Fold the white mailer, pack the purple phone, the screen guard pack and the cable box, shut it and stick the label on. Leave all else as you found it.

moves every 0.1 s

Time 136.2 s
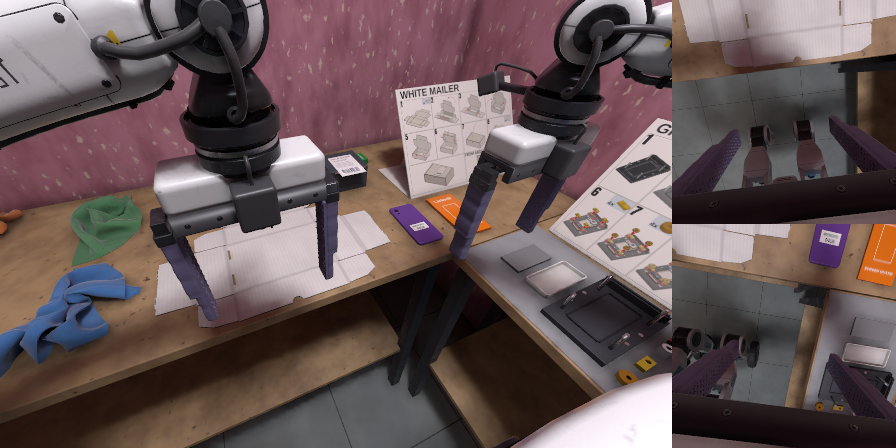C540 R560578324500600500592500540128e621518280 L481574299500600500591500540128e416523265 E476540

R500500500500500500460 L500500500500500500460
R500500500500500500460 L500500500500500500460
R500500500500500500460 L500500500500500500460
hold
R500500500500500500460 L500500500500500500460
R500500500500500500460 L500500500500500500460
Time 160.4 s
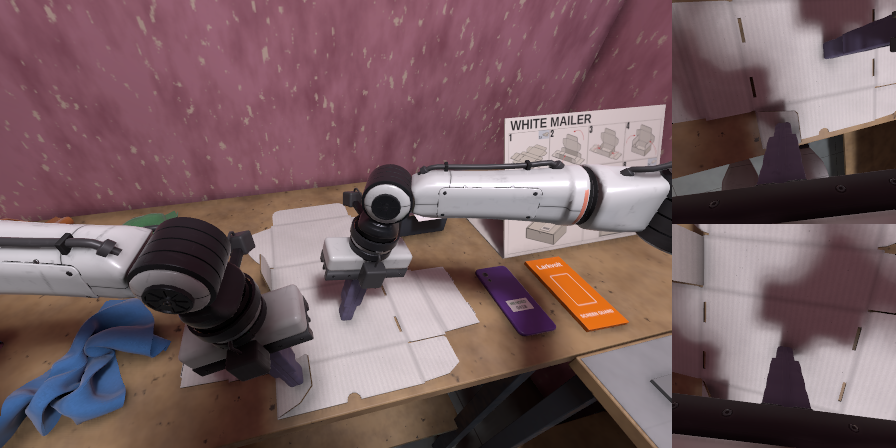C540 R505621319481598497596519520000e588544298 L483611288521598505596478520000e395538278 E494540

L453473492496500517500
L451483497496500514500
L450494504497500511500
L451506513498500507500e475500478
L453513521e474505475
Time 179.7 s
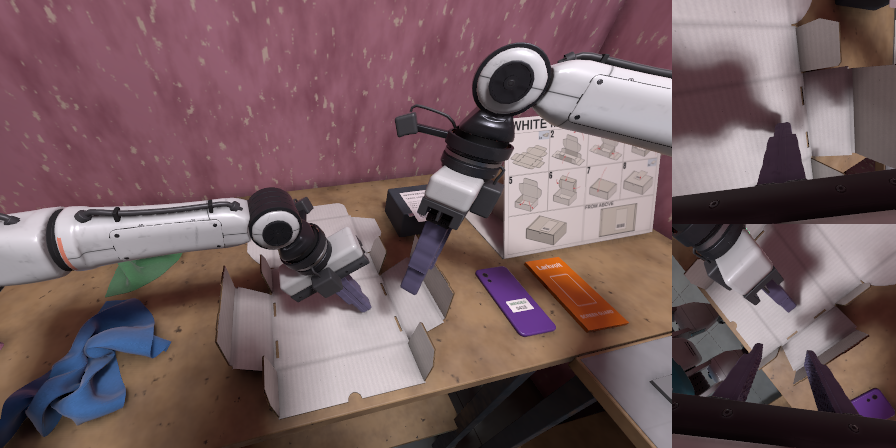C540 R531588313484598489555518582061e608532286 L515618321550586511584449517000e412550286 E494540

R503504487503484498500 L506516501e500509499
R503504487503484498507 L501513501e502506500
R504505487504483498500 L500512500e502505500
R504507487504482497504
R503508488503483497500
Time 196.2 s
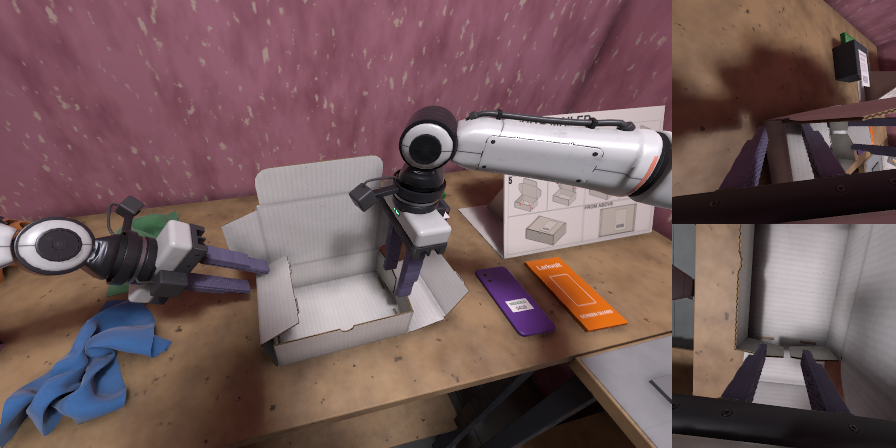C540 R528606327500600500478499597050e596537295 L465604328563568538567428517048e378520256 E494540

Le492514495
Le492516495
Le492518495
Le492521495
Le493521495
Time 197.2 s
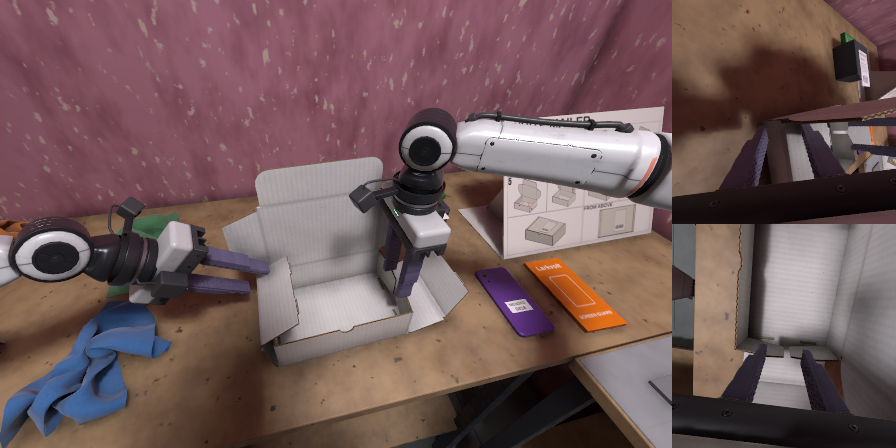C540 R528606327499600500478499597050e596538295 L465605328563568538567428517048e371541251 E494540

Le499521496
Le499520496
Le500522496
Le501521497
L502501501501498502500e502519498
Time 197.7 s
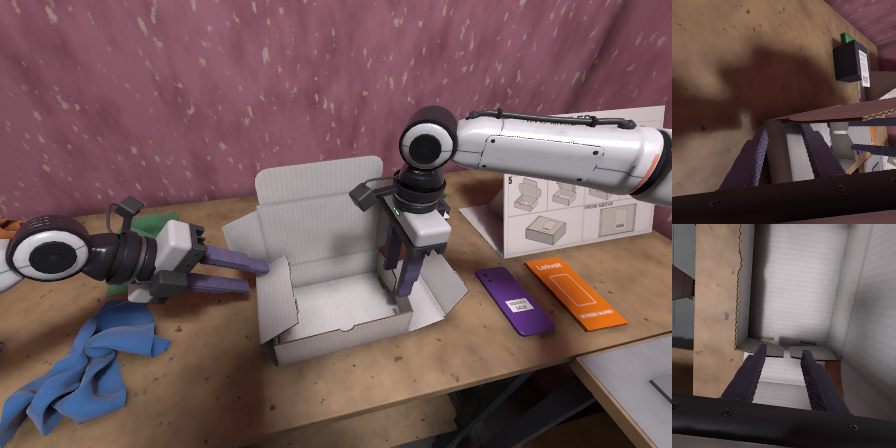C540 R528606327500600500478500597050e596537295 L465604328563568538568428517048e371552248 E494540

L507499502504494507500e504513504
L511498503507491511500
L513498504509490513500
L512498505510490513500
L510498505511490513500
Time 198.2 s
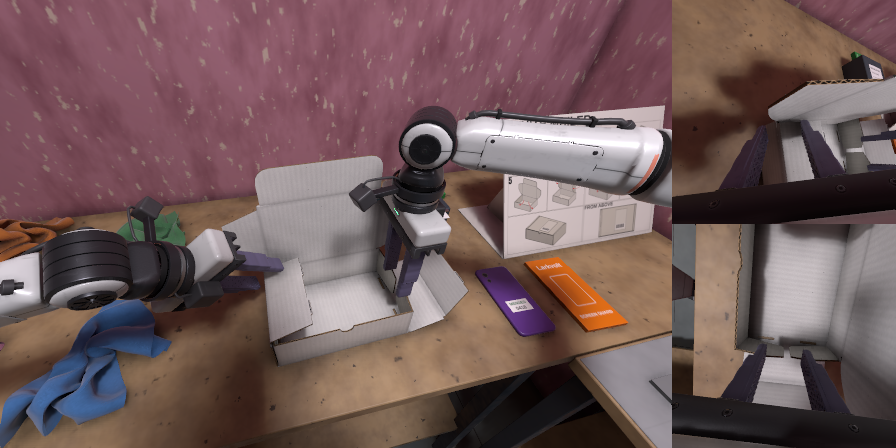C540 R528606327500600500478500597050e596537295 L470603329539571558578441519048e376557255 E494540

L508500504510491513497
L506504503507493515497
L504508502504495517494
L503510502503496518500
L502514501503497517489e527503525
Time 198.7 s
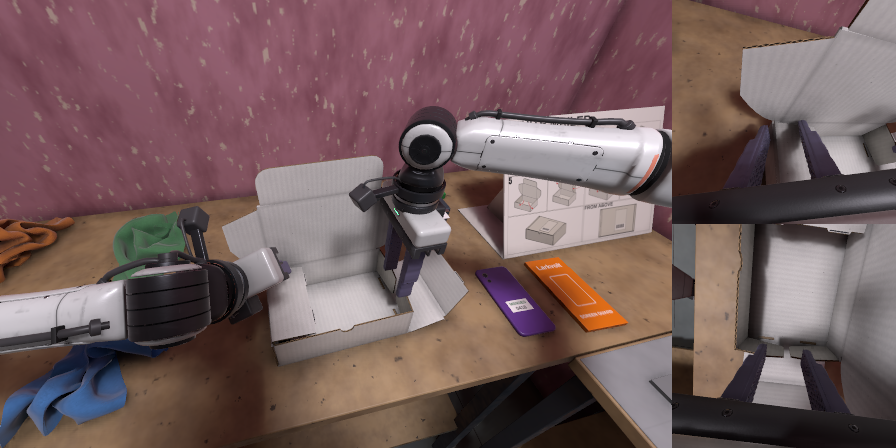C540 R528606327500600500478500597050e596537295 L472605330509570571591465523034e390561271 E494540

L499519501506497511500e518508513
L499521499507498506491
L497520499505498508494
L498517499503498511496
L496514500501497515500
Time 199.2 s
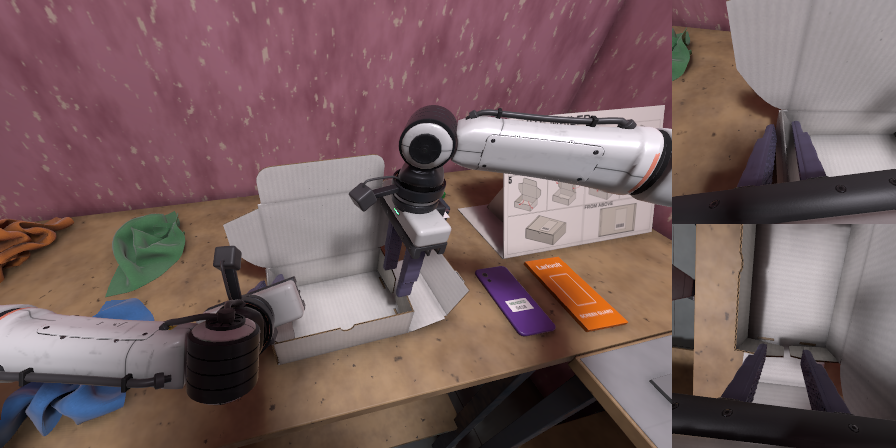C540 R528606327499600500478499597049e596537295 L471611329493561579595479525025e399565276 E494540

L494513500500496518493
L493512500500496520500e531501516
L492512499499496518490
L494510500499497511495
hold
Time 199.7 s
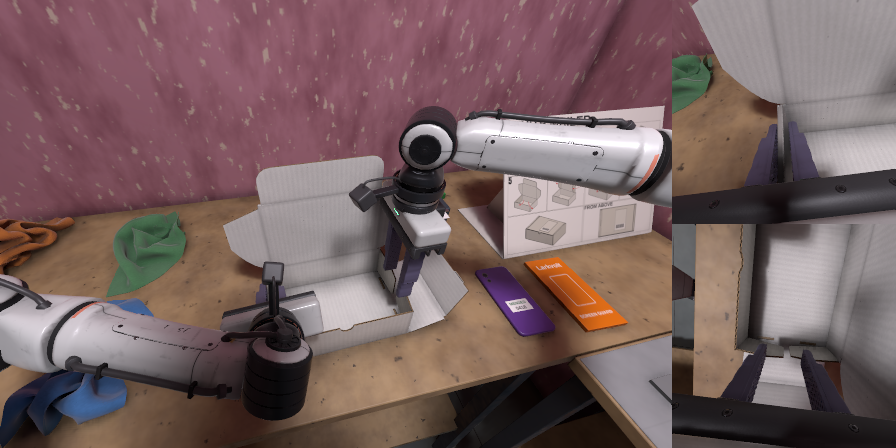C540 R528606327500600501478499597050e596537295 L469613329476555580596502528015e412566283 E494540

L496511500
L496515500498498502497
L496518501499498503500
L496521502501498503500
L497517504503498503500
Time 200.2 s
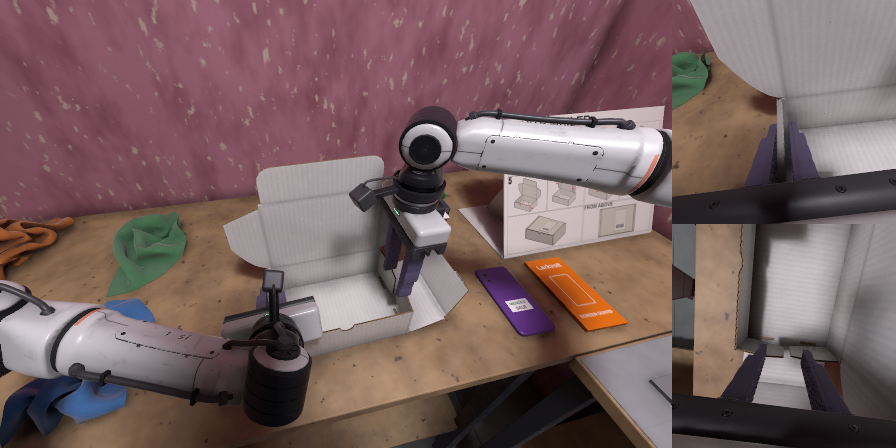C540 R528606327500600501478499597050e596537295 L469616329476554581596501528015e412568282 E494540

L497517504504497504500
L497518504
L497517504503498504504
L498513503502499503500
L498509502500498503500
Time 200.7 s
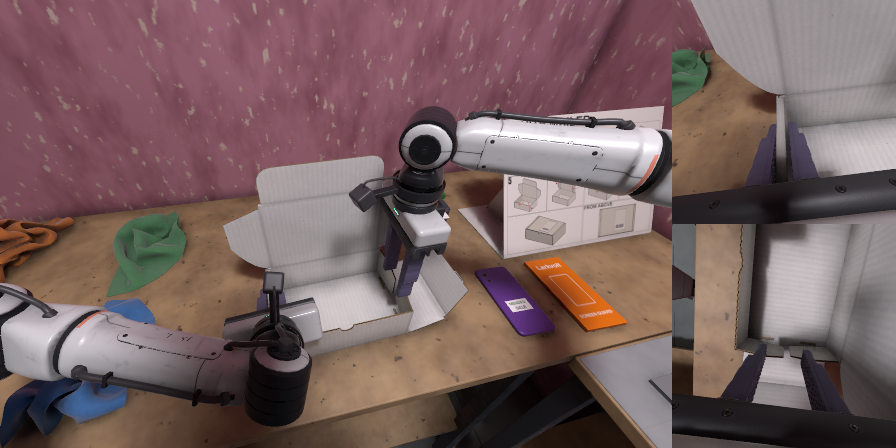C540 R528606327500600500478499597050e596537295 L469618329476555580596501528018e412568282 E494540

L498507502
hold
L499505503
hold
L499506503502499502500
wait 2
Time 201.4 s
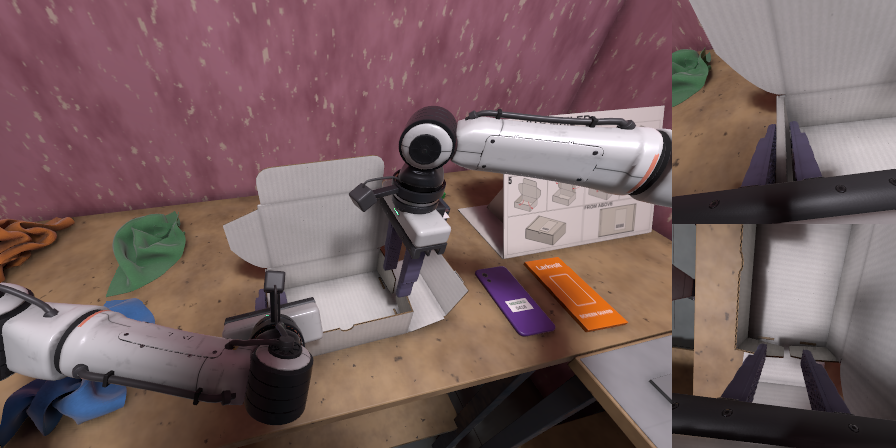C540 R528606327500600500478500597050e596537295 L469618329475555580596502529019e412569282 E494540

R502499496
R503488494
R503479494500503501500
R504476493499506502497
R506478495499509505500
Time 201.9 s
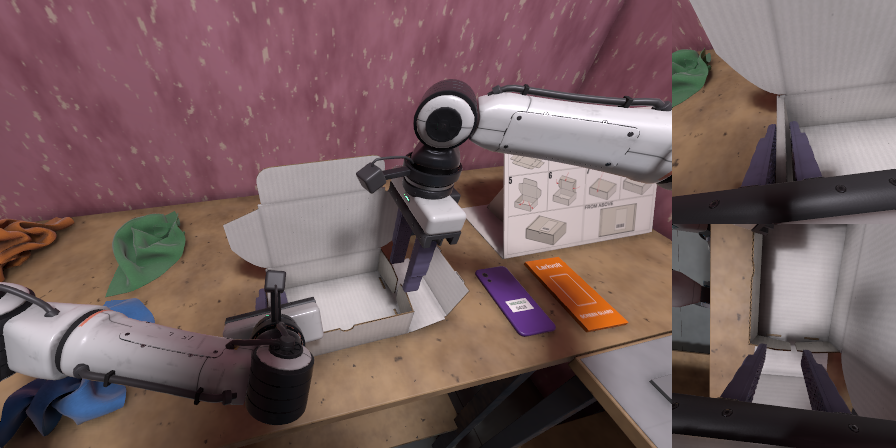C540 R530597323497600499484500599050e599534293 L469617329475555580596502529019e412568282 E494540

R507482498499512506500
R508484500499514506500
R507485500498514506500
R507486500498513506500
R507487501498512506500
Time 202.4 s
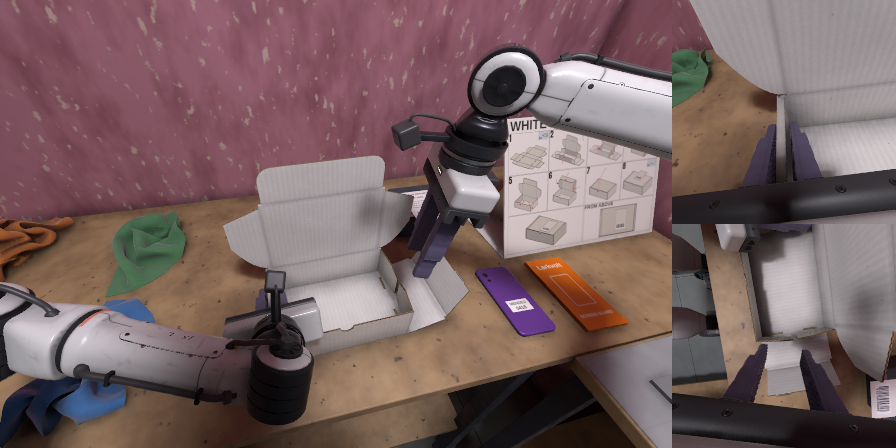C540 R534588323485599500509502600047e607533287 L469617329475555580596502529019e412569282 E494540

R507489502498512507500
R507492503498513507500
R508495505497512507500
R508498506496512507500
R508500507495512508500
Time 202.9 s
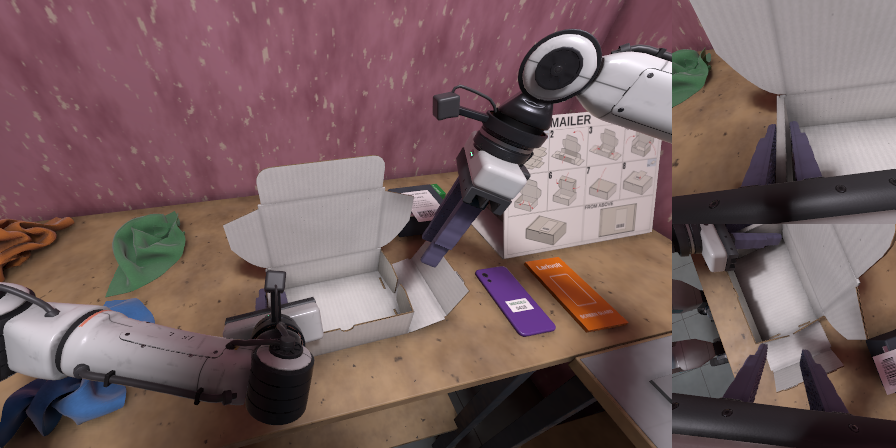C540 R538584325472596500531510595047e615534281 L469618329475555580596502529019e412569282 E494540

R509502509495511508500
R510504510495511508500
R509506510495511509497
R509507511495511509500
R509507511495510508500
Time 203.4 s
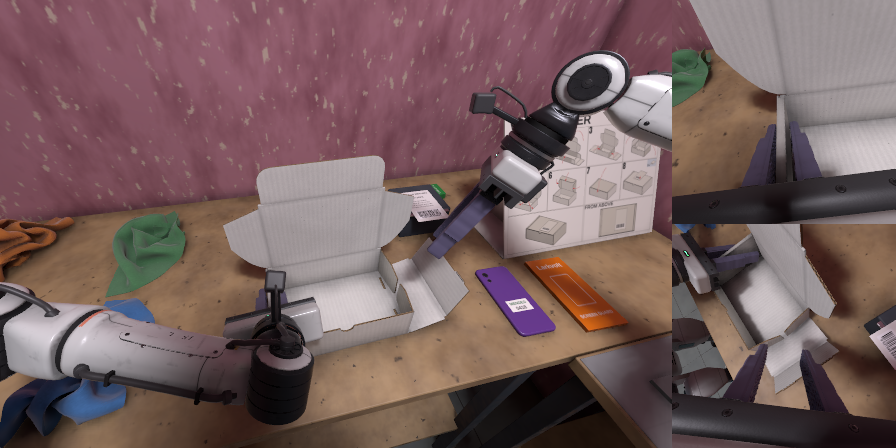C540 R543587330456590498547525585046e620539275 L469618329475555580596502529019e412569282 E494540

R508506511495510508500
R509505511495511508500e507504491
R509506511495511509500e507504491
R509506511495511509500e507506491
R509506511495511508500e506506492
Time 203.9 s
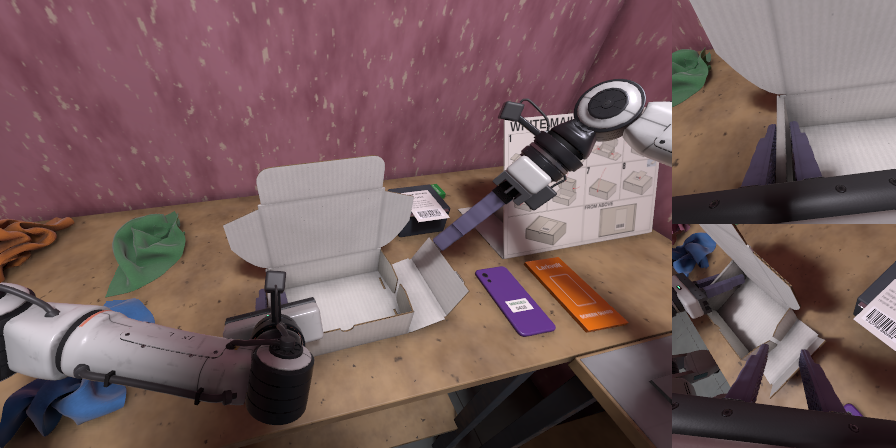C540 R547589335443582500557539572044e624542271 L469618329475555580596502529019e412569282 E494540

R510505512495511508500e505505493
R509506512495511509500
R510506511495511509500
R510505512495510508500
R509505512495510508500
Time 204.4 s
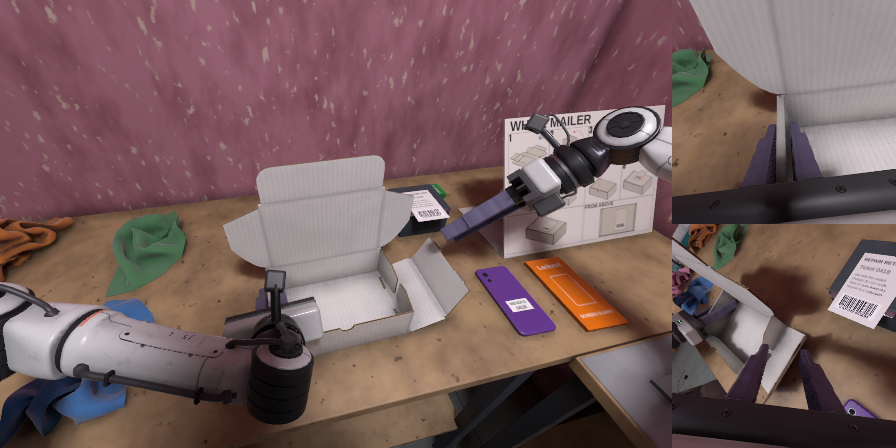C540 R553592341430571506562557554044e626545267 L469617329475555580596502529019e412568282 E494540

R509506512495511509500
R511507513494512509500
R511508513494512510500
R509510513494513510500
R507513512494512509500
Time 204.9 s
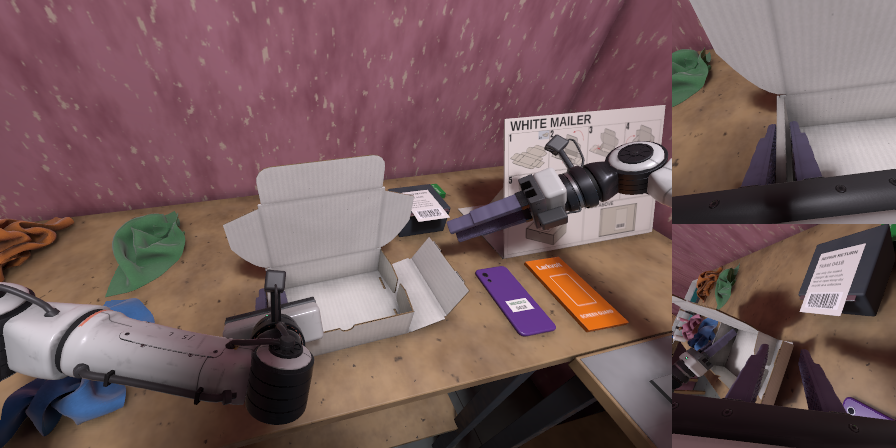C540 R558596348421559516560573532044e627549264 L469617329475555580596502529019e412568282 E494540

R505516510495511508500
R500521507496509507500
R497525504496509507500
R494532503496510508500
R493535503496510507500
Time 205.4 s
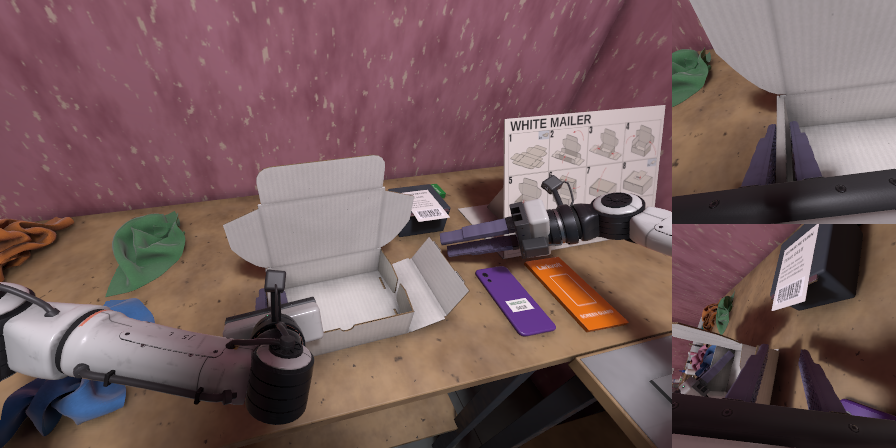C540 R557610351417548526553583515044e627555262 L469617329475555579596502529019e412568282 E494540

R496523502497506504500
R499508501
hold
hold
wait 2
R499500500
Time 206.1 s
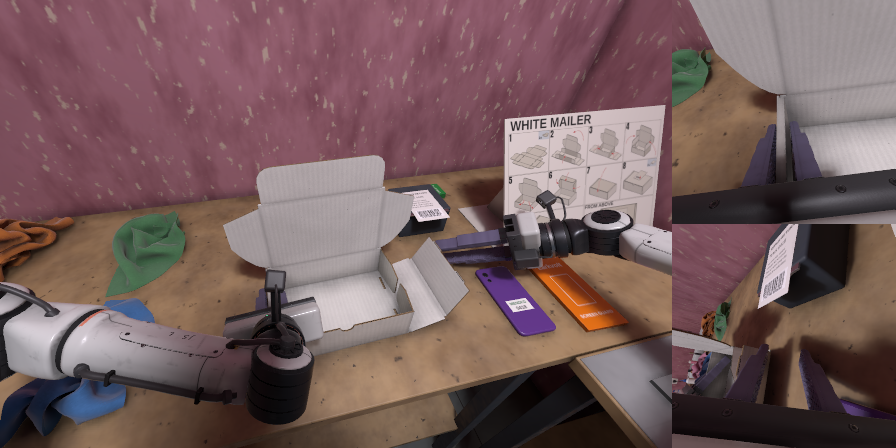C540 R557613351416547529552585512044e627557262 L469617329475555579596502529019e412568282 E494540

hold
hold
hold
R486501497500500501500e500505497
R473501494e499508498
R467501492e499504500
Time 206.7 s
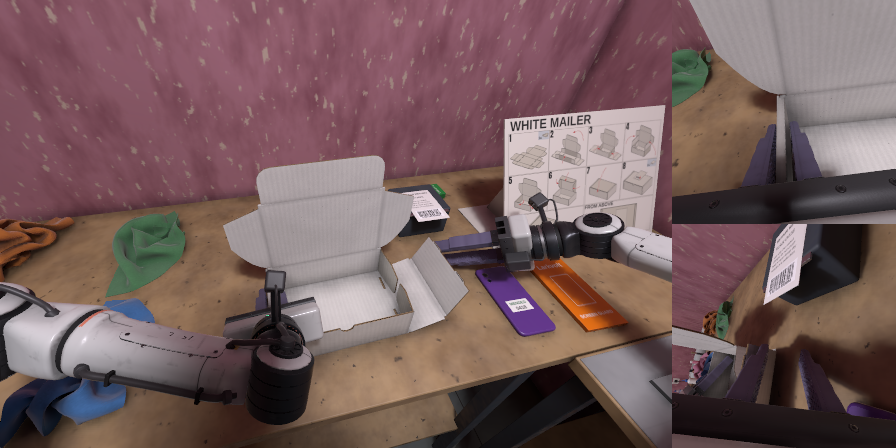C540 R551614349416546528551585512044e627559262 L469618329475555580596502529019e412569282 E494540

R468500492
R471498493
R476495494500500498500
R480490495501500495500
R483486495503501493503
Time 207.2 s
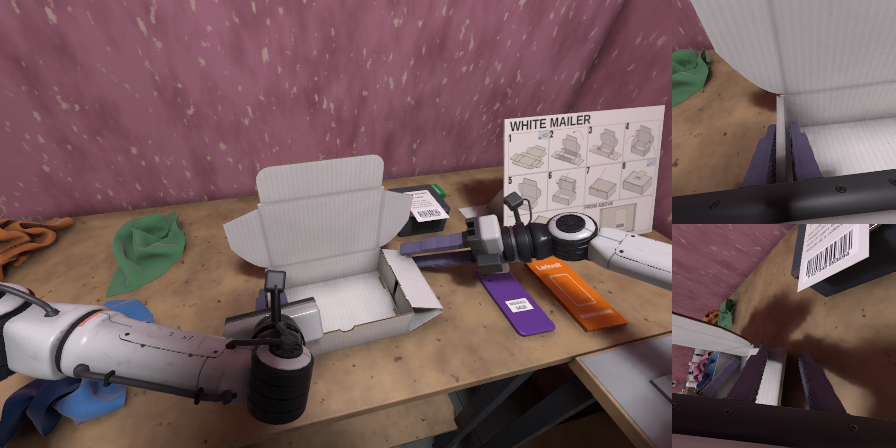C540 R536610346418549530554583513044e627558263 L469618329475555580596502529019e412569282 E494540

R485485496505503490500
R484486496506504488500
R483489496507505487500
R482492495508504486500e495478512
R481495495508504485500e492481516
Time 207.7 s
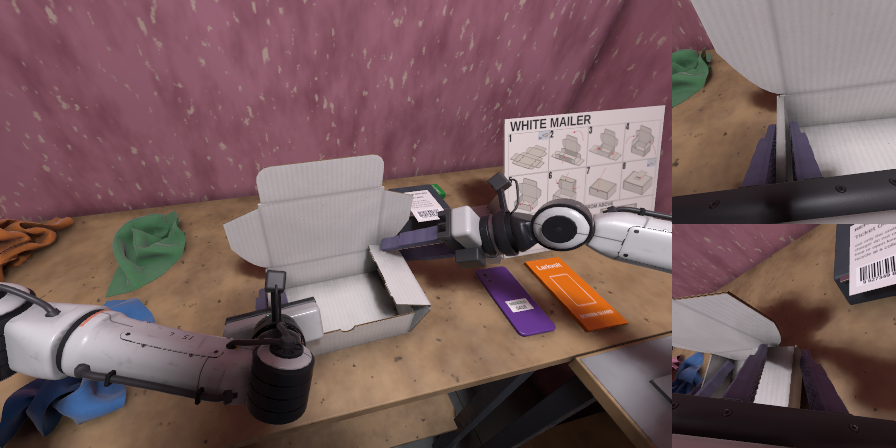C540 R527604343433561542572567518047e627547265 L469618329475555579596502529019e412569282 E494540

R482499496508504485500e488490519
R487504498508503485497
R494508500508502484493
R498511502509503484500
R500513502510503485482
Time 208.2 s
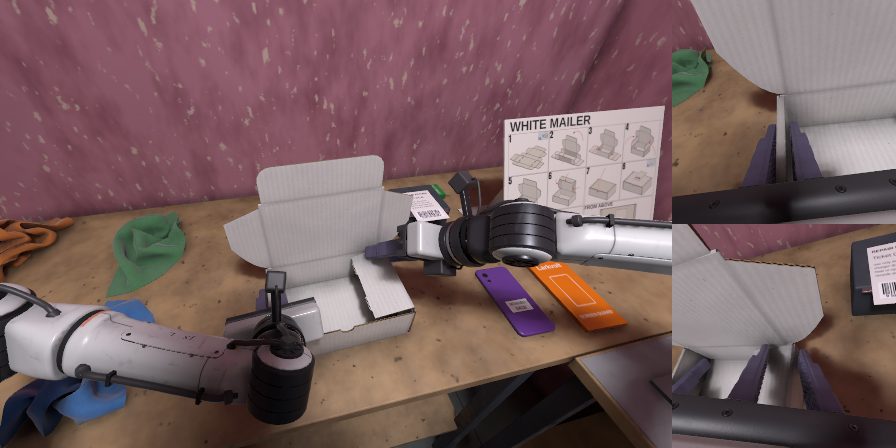C540 R521605342455570556589540522041e620546275 L469618329475555579596502529019e412569282 E494540

R503515502509503492500
R503518501508503500493
R505520501508503499495
R504517500508503493497
R505513502509504487500e486510514
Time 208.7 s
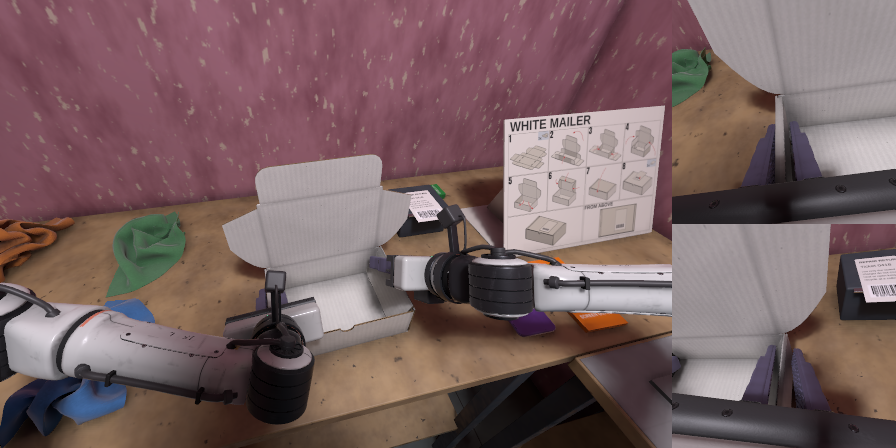C540 R523611343466562571594526523024e617554277 L469618329475555579596502529019e412569282 E494540

R507512503509504485493e481508517
R509512503509505484500
R509514503508505484492
R508511503505504488495
R505510503501502494497
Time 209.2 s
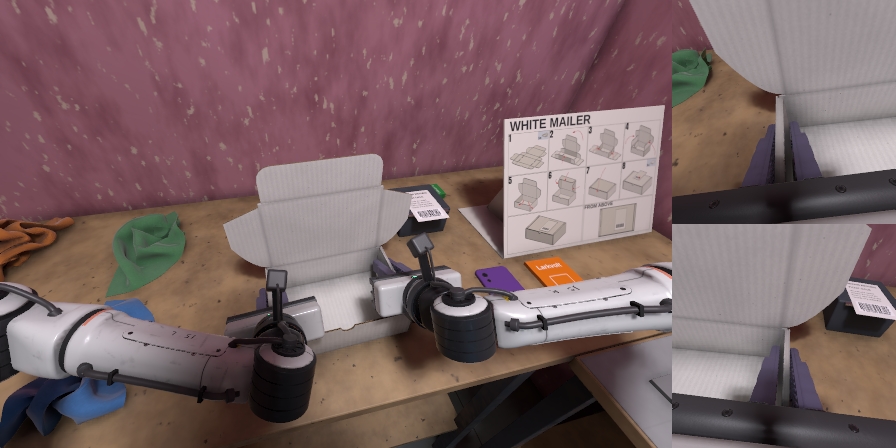C540 R524613343483554582598499520013e608558285 L469617329474555579596502529019e412569282 E494540

R505513502
R506516502
R505520503500503498508
R504520504502503499500
R504517505503503499500
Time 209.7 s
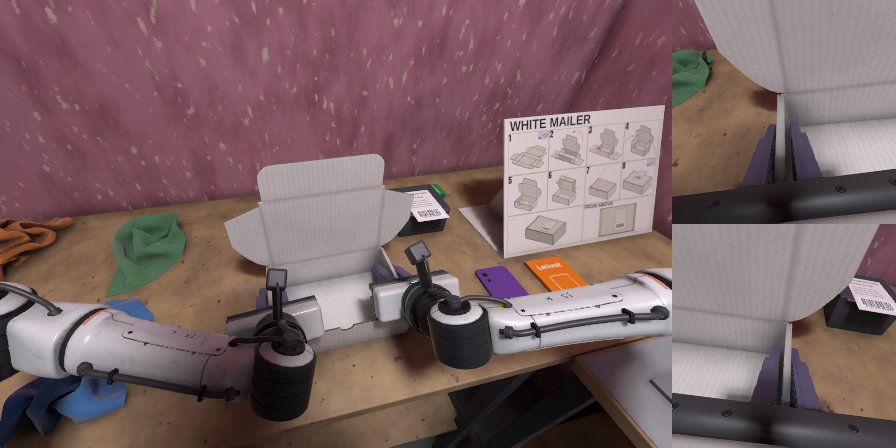C540 R525616343484553583598499520013e608560285 L469617330474555579595503530019e412569282 E494540

R500500501499500500500 L500500501500500500500
hold
hold
hold
hold
